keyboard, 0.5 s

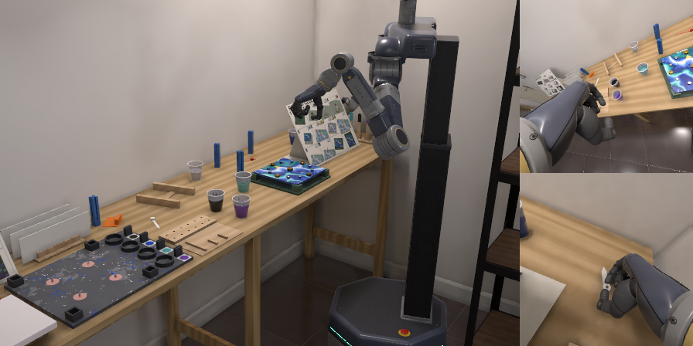R 363 924 2948, -21 94 -27, -78 0 62, 6, tips 17 29 106, 19 55 107, 6 43 67, -10 41 60, -22 40 54. L 160 570 1949, 0 100 0, 97 0 -26, 15, tips 17 -26 107, 17 -68 108, 6 -44 74, -10 -40 66, -21 -39 60. Base. Camera 934, 0 36 93, 100 0 0

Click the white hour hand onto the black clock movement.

R> r9 x2
